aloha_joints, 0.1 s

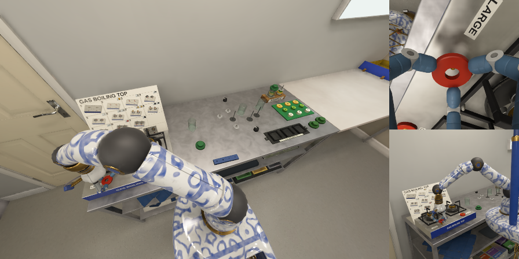R joints -60 42 -2 82 1 56 57, 342 464 960, 1 0 -100, 100 1 1, 40, tips 0 -30 133, 24 13 132, -24 13 132. Torso joints 578. Base. Camera 13 128 1597, 61 -19 -77, -31 -95 0
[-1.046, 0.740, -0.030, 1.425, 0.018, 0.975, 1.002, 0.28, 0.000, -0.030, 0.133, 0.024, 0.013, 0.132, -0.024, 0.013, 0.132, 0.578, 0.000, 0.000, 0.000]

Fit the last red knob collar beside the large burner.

[-1.057, 0.735, -0.039, 1.446, 0.006, 0.946, 1.013, 0.18, 0.000, -0.025, 0.131, 0.016, 0.009, 0.128, -0.016, 0.008, 0.127, 0.577, 0.000, 0.000, 0.000]
